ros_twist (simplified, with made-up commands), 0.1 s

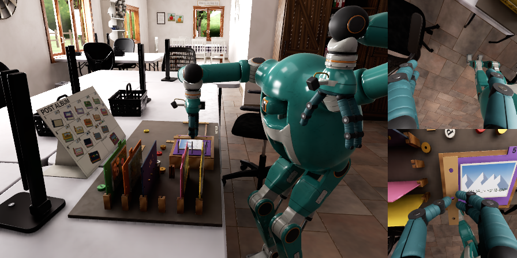R 488 -33 892, -1 0 -100, -41 -91 0, 7, tips 0 -10 144, 12 14 146, -12 14 146. L 319 424 1053, 0 0 -100, 0 -100 0, 126, tips 0 75 145, 12 -74 147, -12 -74 147. Base. Camera 826 863 1275, -33 -87 -35, -94 35 1

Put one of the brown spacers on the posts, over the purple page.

right_twist: {linear: {x: 0.008, y: 0.011, z: -0.023}, angular: {x: -0.01, y: -0.09, z: 0.00}}
right_gripper: {position: 0.000}
right_thumb: {thumb_x: 0.000, thumb_y: 0.000, thumb_z: 0.000}
right_index: {index_x: 0.000, index_y: 0.000, index_z: 0.000}
right_middle: {middle_x: 0.000, middle_y: 0.000, middle_z: 0.000}
left_twist: {linear: {x: 0.000, y: 0.000, z: 0.000}, angular: {x: 0.00, y: 0.00, z: 0.00}}
left_gripper: {position: 0.126}
left_thumb: {thumb_x: 0.000, thumb_y: 0.000, thumb_z: 0.000}
left_index: {index_x: 0.000, index_y: 0.000, index_z: 0.000}
left_middle: {middle_x: 0.000, middle_y: 0.000, middle_z: 0.000}
cmd_vel: {linear: {x: 0.000, y: 0.000}, angular: {z: 0.00}}
